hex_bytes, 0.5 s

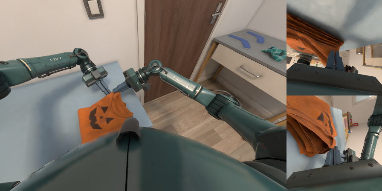R -126 366 316, -87 36 -34, -33 -93 -15, 3. L -182 407 342, 56 66 -50, 66 0 75, 4. Base. Head -6 52. Camera 485, 0 78 62, 100 0 0

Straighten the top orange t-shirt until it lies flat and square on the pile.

81380D7FE810803806FF47E57FE823800800800EFA800800800800800
